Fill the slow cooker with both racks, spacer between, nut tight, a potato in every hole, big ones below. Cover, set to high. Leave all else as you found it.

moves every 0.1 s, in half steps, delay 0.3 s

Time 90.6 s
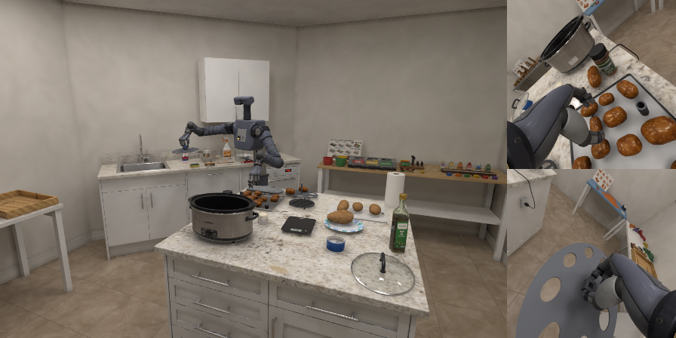C513 R351604904500600500453500412009t515530624i515562626m507545563r490543556l478542551e369578999 L499649757499600498538502592059t515490625i524416625m506416625r490459566l479460559e553625844

Rt502530487 L499508502500500500500
L502502501
hold
L502502501
L502518501500502500500
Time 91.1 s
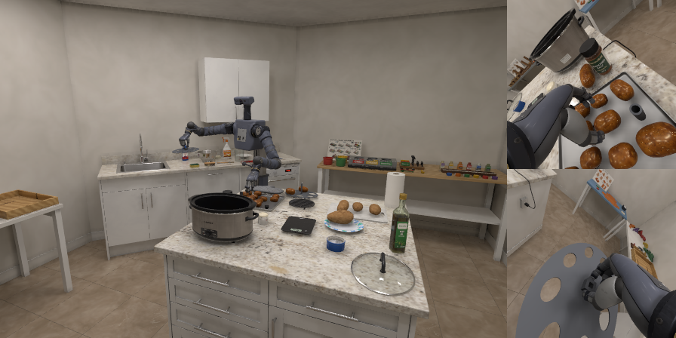C513 R351604904500600500453500412009t515530624i515562626m507545563r490543556l478542551e369578999 L496656756500600499539500592059t515490625i524416625m506416625r490459566l479460559e548626843

L500536500502504501500
L500554500502506501500
L501562498
L500556500500502500500
L500540500
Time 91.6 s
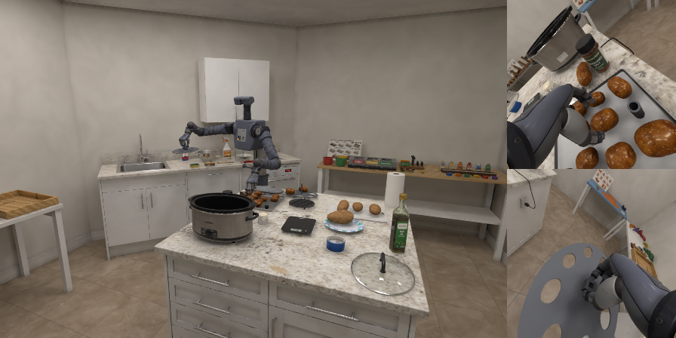C513 R351604904500600500453500412009t514530624i515562626m507545563r490543556l478542551e369578999 L496662755500600500540500591059t515490625i524416625m506416625r490459566l479460559e547627844

L502520501
hold
hold
Lt500496500i500504500m500504500
L500500500t500488500i500512500m500512500
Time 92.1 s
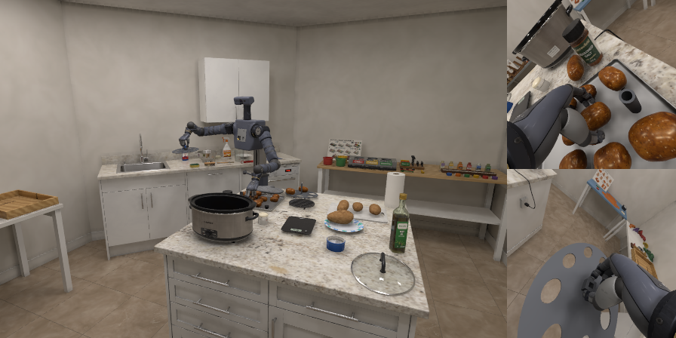C513 R351604904500600500453500412009t514530624i515562626m507545563r490543556l478542551e369578999 L496673755500600500542500591059t515490625i524416625m506416625r490459566l479460559e546629846

Li500512500m500512500
Lt500489500i500512500m500512500
Rt504530488 Lt500498499i499501499m500501499
Lt501490498i499503499m500503498r500500498l500500499
Lt502483497i499505499m500505498r500500497l500500497
Lt502481497i499508499m500507498
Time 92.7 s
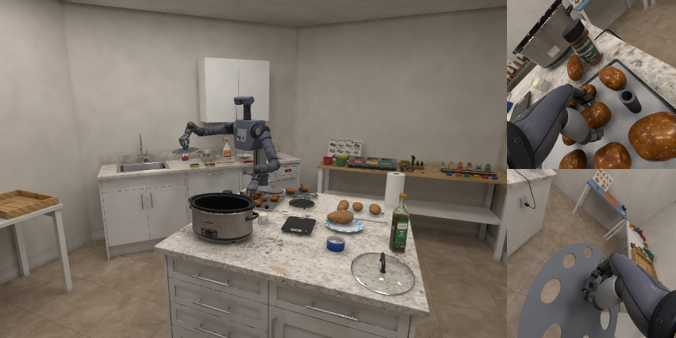C513 R351604904500600500453500412009t514530624i515562626m507545563r490543556l478542551e369578999 L496673755500600500542500591045t515485625i524424626m506425626r490459566l479460559e546629846

L502496501t501482497i499510499m500509498r500500497
L502486501i499511498r500500497l501499498
L500472500l501499498
L500460500r500500497l500499498
L500454500
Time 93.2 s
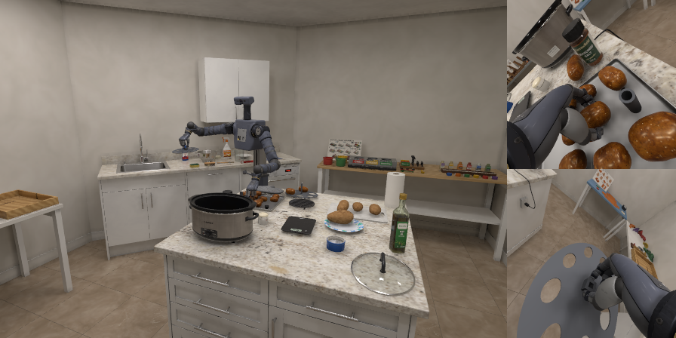C513 R351604904500600500453500412009t515530624i515562626m507545563r490543556l478542551e369578999 L496673755500600500542500591044t515483624i524423625m506425625r490459563l479460556e546630846

L500460500r500500497l500500498
L502470501
L502484501
Lr499499498l500499498
hold
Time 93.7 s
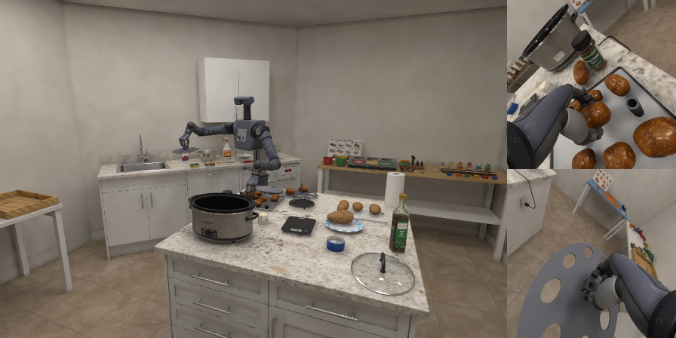C513 R351604904500600500453500412009t515530624i515562626m507545563r490543556l478542551e369578999 L496663755500600500542500591043t515483624i524424625m507425625r490459559l479459554e547627844

hold
L505480503r500498499
L513458505503500499500
L528436507504500498500
L544426512505500499500
L563434518506500497500e537480500
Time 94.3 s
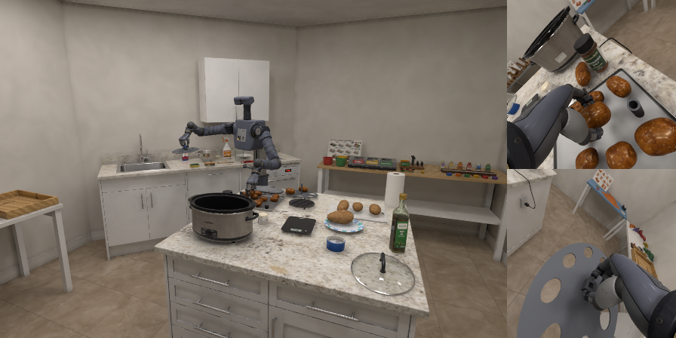C513 R351604904500600500453500412009t515530624i515562626m507545563r490543556l478542551e369578999 L496660755500600500542500591043t515483624i524424625m507425625r490458556l478458551e548627844

L581450524506498497500
Rt505530488 L593470526508498498500
L599486529508500498500
L600496528506500497500
L600500528507498495500
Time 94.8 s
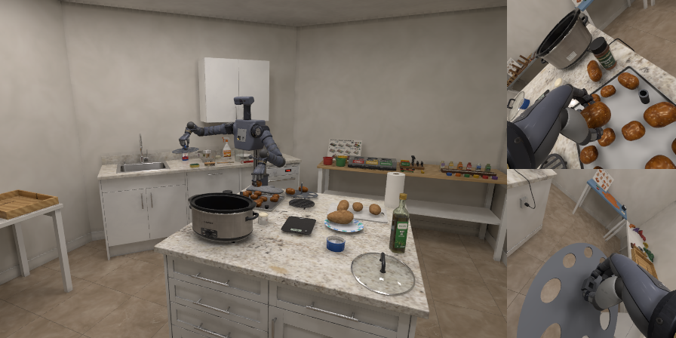C513 R351604904500600500453500412009t515530624i515562626m507545563r490543556l478542551e369578999 L510643759502600505541495591043t515483624i524424625m507425625r490457556l478458551e557622843

L600500528507498495500
L599500529506500497500
L600500530506500497500
L601500529506498497500
L600500528506498497500
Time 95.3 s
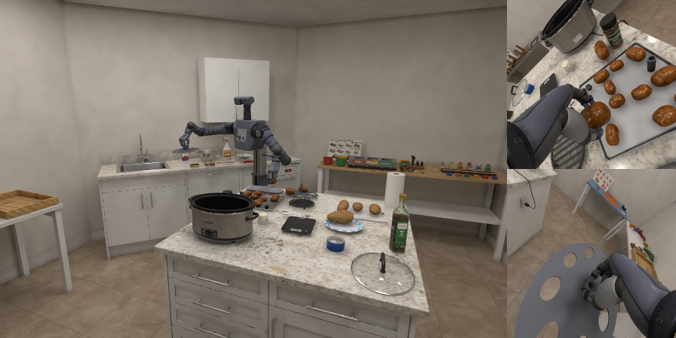C513 R351604904500600500453500412009t516530624i515562626m507545563r490543556l478542551e369578999 L537642767505599511540488591043t515483624i524424625m507425625r490457556l478458551e569620853

L599500529506500497500
L600500528506500497500
L597504528506498497500
L592520525507498495500
L581542524507500495500
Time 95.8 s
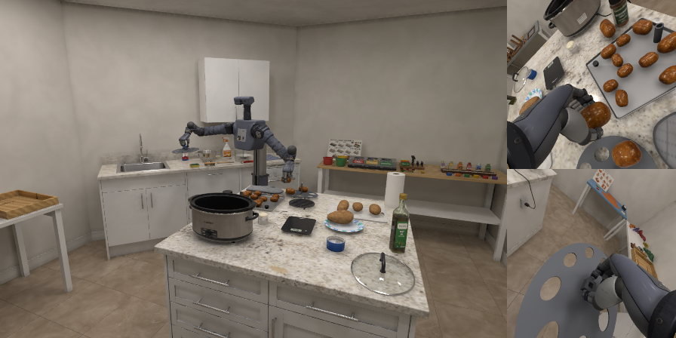C513 R351604904500600500453500412009t516530624i515562626m507545563r490543556l478542551e369578999 L564642775507598516539482590043t515483624i524424625m507425625r490457556l478458551e577619861

L555568516505500496500
L532586509504498498500
L514584504
L506570501501500498500
L502552501
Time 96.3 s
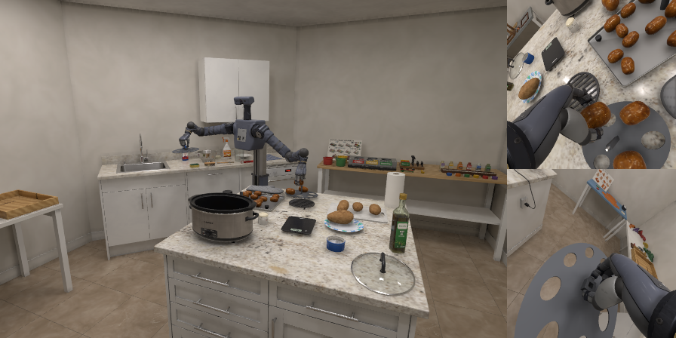C513 R351604904500600500453500412009t516530624i515562626m507545563r490543556l478542551e369578999 L587651782509597522538476589043t515483624i524424625m507425625r490457556l478458551e580617866

L500536500t502486498i499507499m499507498
L499520502t501495500i500502500m500502500
Rt503531488 Lt500501500i500499500m500499500
Lt500502500i500498500m500498500
Lt500503500i500497500m500497500
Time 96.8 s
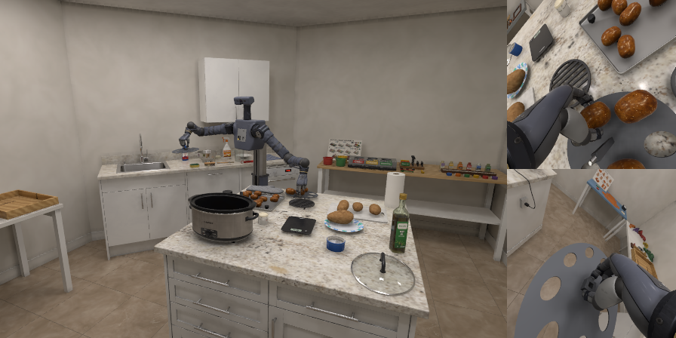C513 R351604904500600500453500412009t516530624i515562626m507545563r490543556l478542551e369578999 L589669782510597524537474589043t515483624i524424625m506425625r490457556l478458551e577621867

Lt500504500i500496500m500496500
Lt500504500m500494500r500502504l500501504
Lt500502500m500496500r500501504l500501503
Lr500502507l501502506
Ll500500503
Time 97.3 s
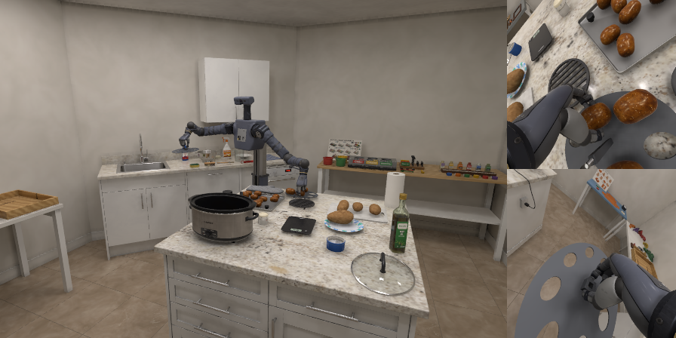C513 R351604904500600500453500412009t516530624i515562626m507545563r490543556l478542551e369578999 L589669782510597524537474589051t515487625i524420625m506422626r490457556l478458551e577621868

L502496501r500500504l500500503
L500480500r500500502l500500502
L498458499500504500500r500500502
L492430498497512501500
L483410497494520499500r500500502l500500501
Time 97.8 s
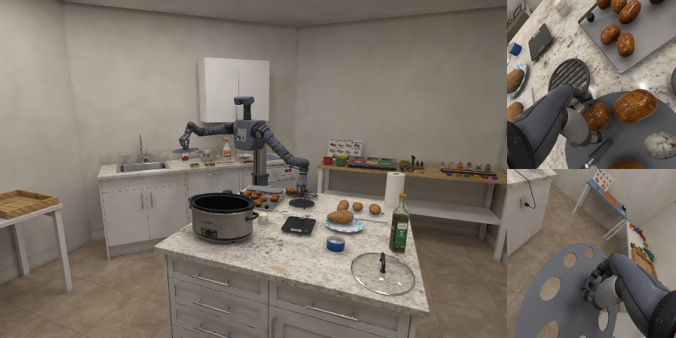C513 R351604904500600500453500412009t516530624i515562626m507545563r490543556l478542551e369578999 L589669782510597524537474589056t515489625i524418625m506418626r490459563l478460557e577621868

Rt502531487 L466406494492526498500
L449416489491532499500i500499500
L425444482492532502500l501501501
L406472475494530503500
L399490471494530503500
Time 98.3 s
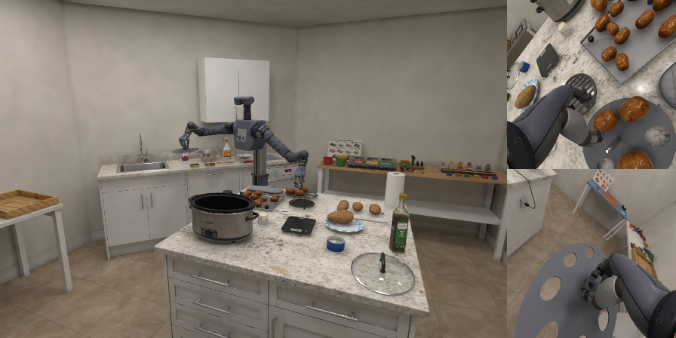C513 R351604904500600500453500412009t516530624i515562626m507545563r490543556l478542551e369578999 L585650781514597518549478584056t515489625i524418625m506418626r490459566l478460559e581617866

L399498471491528504500m500499500
L399500474493528505500
L398498476493528505500
L398500473491528504500
L398502473491528504500t500501500i500499500
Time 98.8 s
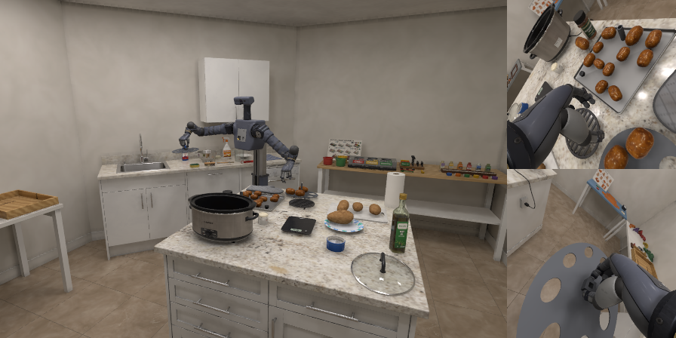C513 R351604904500600500453500412009t515530624i515562626m507545563r490543556l478542551e369578999 L560642774516599506571485568056t515489625i524418625m506418626r490459566l479461560e578616860

L398500473493526505500
L398500473492526507500
L399498474492528507500
L399500474493528505500m500499500
L399500471491528504500
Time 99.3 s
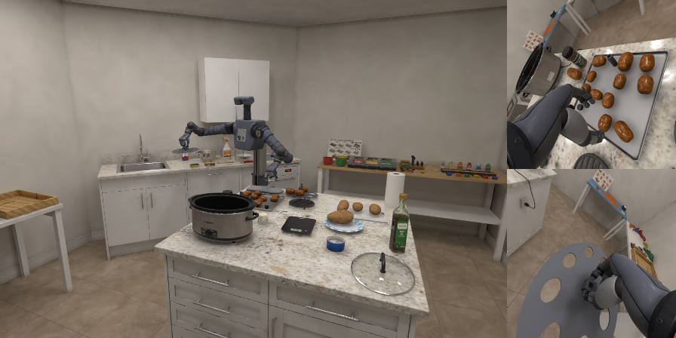C513 R351604904500600500453500412009t515530624i515562626m507545563r490543556l478542551e369578999 L532642767513599495587491548057t515489625i524417625m506417626r490459566l479461560e571615849

L399500471491528504500i500499500
L398498473491528504500
L398500473492528507500
L398506473492528507500
L402516473492530507500t500501500m500499500
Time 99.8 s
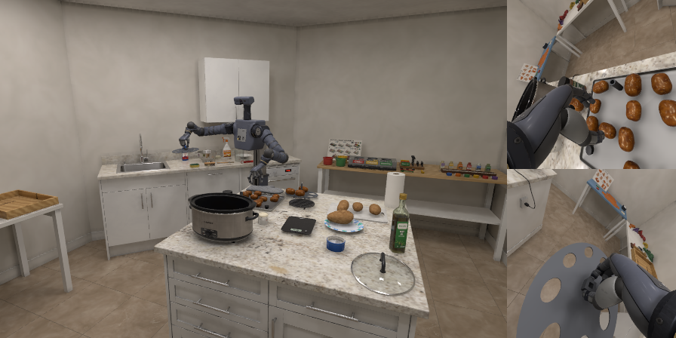C513 R351604904500600500453500412009t515530624i515562626m507545563r490543556l478542551e369578999 L504642759507599485597496523058t515490625i524417625m506416625r490459566l479461560e559612836

L418540478492530507500
L437558485492530507500
L462558490494524506500
L484544495495516504500
L496524500
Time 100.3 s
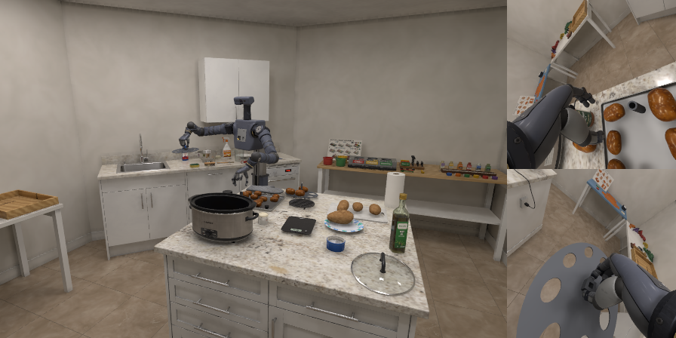C513 R351604904500600500453500412009t515530624i515562626m507545563r490543556l478542551e369578999 L477646752498597478600502496059t515490625i524416625m506416625r490459566l479461560e539612826

hold
hold
hold
L500518500
L500538500502502501500
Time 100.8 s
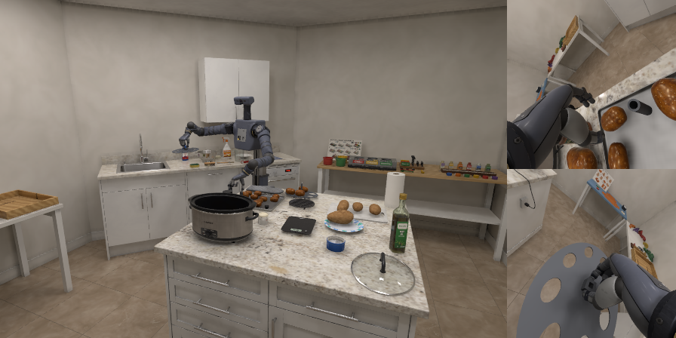C513 R351604904500600500453500412009t515530624i515562626m507545563r490543556l478542551e369578999 L472656750492596475598504483060t515491625i524416625m506416625r490459566l479461560e531613826

L500556500
L499562497
L500554500
L499538502
L502520501
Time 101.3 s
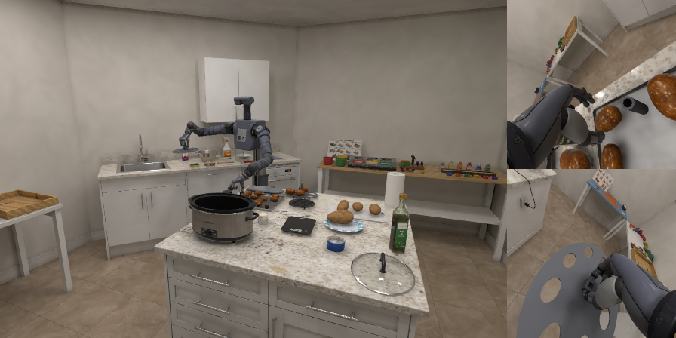C513 R351604904500600500453500412009t515530624i515562626m507545563r490543556l478542551e369578999 L471663750491597476598505482060t515491625i524416625m506416625r490459566l479461560e529614826

hold
hold
Lt500496500i500504500m500504500
Lt500489500i500512500m500512500
Lt500489500i500512500m500512500
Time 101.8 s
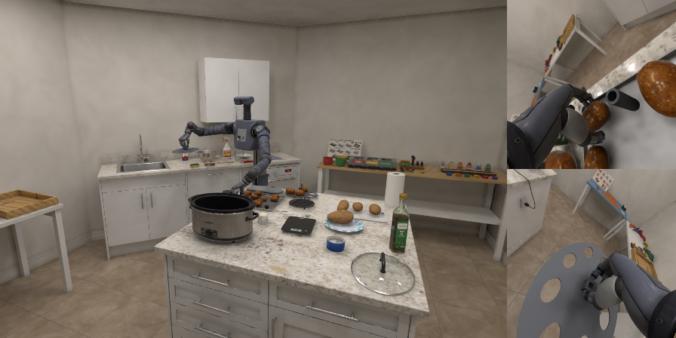C513 R351604904500600500453500412009t515530624i515562626m507545563r490543556l478542551e369578999 L471672750491597476598505482060t515491625i524416625m506416625r490459566l479461560e526615826

Lt500489500i500512500m500512500
Rt504531487 Lt500498499i499501499m500501499
Lt501490498i499503499m500503498r500500498l500500498
Lt501482496i499505498m500505497r500500497
Lt501481497i499507499m500508498l501500497
L500496500i499510499m500510498r500500497
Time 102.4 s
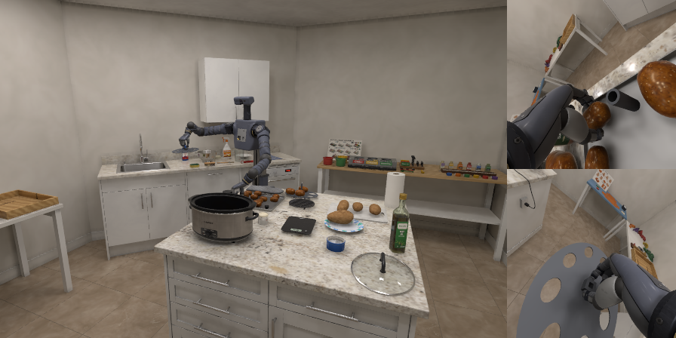C513 R351604904500600500453500412009t515530624i515562626m507545563r490543556l478542551e369578999 L471672750491597476598505482045t515486625i524426626m506425626r490459566l479461560e526615826

L500486500r500500497l501499497
L500472500
L502460501r500500497l500500498
L502454501t501482497r500500497l500500498
L502460501
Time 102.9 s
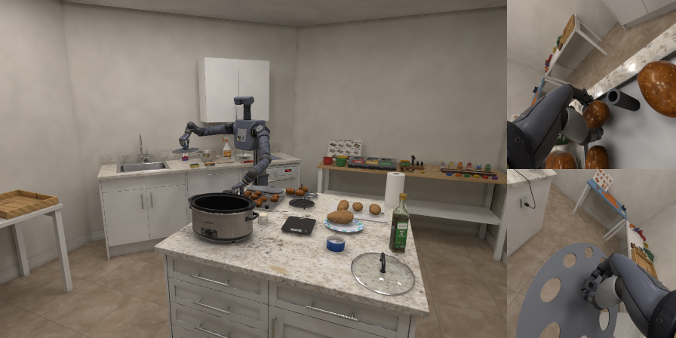C513 R351604904500600500453500412009t515530624i515562626m507545563r490543556l478542551e369578999 L471671750491597476598505482044t515483624i524425626m507424625r490459562l479461556e526615826

L502472501r500499497l500499498
L500484500
L500494500
Lr499499499l500499499
hold
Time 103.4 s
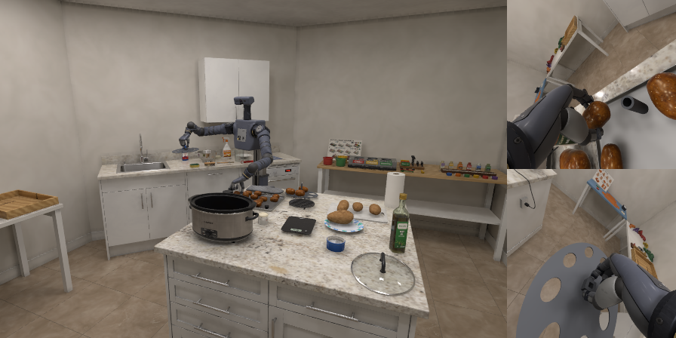C513 R351604904500600500453500412009t515530624i515562626m507545563r490543556l478542551e369578999 L472661750491597476598505482044t515484624i524425626m507424625r490459559l479460553e529614826

L502494501
L505478503500494500500r500499499l500499499
L513458505500486500500
L531436511500478500500
L550426517501472498500
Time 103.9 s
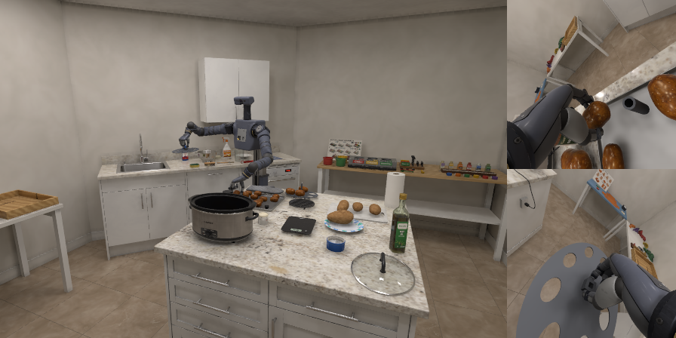C513 R351604904500600500453500412009t515530624i515562626m507545563r490543556l478542551e369578999 L471660750491597476598505483044t515484624i524425626m507424625r490458557l478459551e530613826

L572434523501468498500
L587454529500470500500
L597474533500474500500e586506547
L601490533501476498500e575510555
L604498532503478499500e566512557
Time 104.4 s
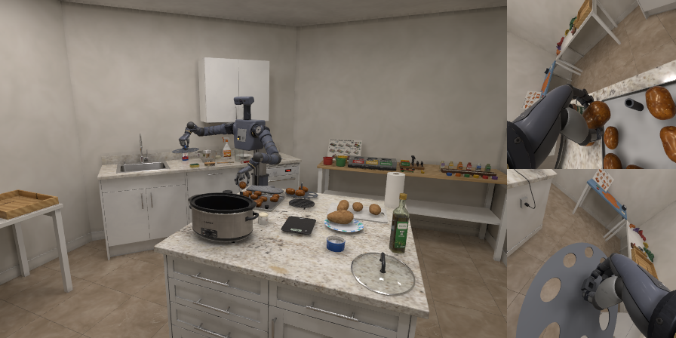C513 R351604904500600500453500412009t515530624i515562626m507545563r490543556l478542551e369578999 L485644754498597474600504507044t515484624i524425626m507424625r490457556l478458551e546614830

L603500534503478499500
L603502534501478498500
L604502532501478498500
L605502533501478498500
L604502535501478498500
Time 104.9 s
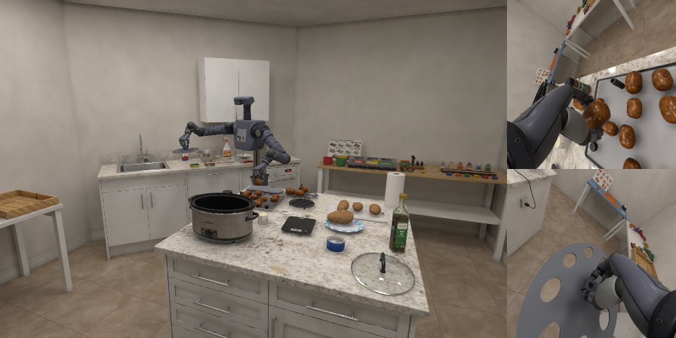C513 R351604904500600500453500412009t515530624i515562626m507545563r490543556l478542551e369578999 L512641763504597475596503529044t515484624i524425626m507424625r490457556l478458551e566616845

L603504534503478499500
L604504532503478499500
L604502532501478498500
L605502533501478498500
L604504535504478498500
